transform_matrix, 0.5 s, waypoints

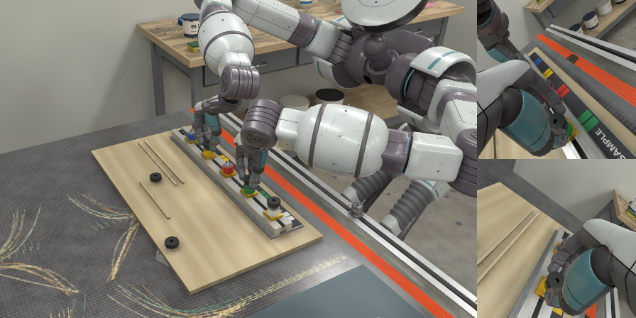R 692 -94 91, 0 -3 -100, 4 -100 3, 23, tips 22 36 153, 34 80 155, 9 79 154. L 692 126 91, 0 -4 -100, 23 97 -4, 23, tips 21 -36 153, 35 -79 154, 8 -80 154. Base. Camera 1296 1041 806, -45 -73 -52, -85 52 1
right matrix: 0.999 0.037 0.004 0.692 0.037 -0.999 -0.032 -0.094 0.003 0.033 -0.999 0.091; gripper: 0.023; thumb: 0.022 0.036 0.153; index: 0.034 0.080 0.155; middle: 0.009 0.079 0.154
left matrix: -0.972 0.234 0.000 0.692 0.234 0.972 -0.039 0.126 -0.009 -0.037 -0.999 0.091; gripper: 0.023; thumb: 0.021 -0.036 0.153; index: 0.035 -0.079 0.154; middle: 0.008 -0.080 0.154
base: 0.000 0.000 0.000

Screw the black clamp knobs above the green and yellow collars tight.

right matrix: 0.943 0.333 0.009 0.691 0.333 -0.942 -0.034 -0.094 -0.003 0.035 -0.999 0.092; gripper: 0.027; thumb: 0.022 0.035 0.153; index: 0.034 0.082 0.155; middle: 0.009 0.080 0.154
left matrix: -0.998 -0.056 0.005 0.692 -0.057 0.998 -0.039 0.126 -0.003 -0.039 -0.999 0.092; gripper: 0.027; thumb: 0.021 -0.034 0.153; index: 0.035 -0.081 0.155; middle: 0.008 -0.082 0.154
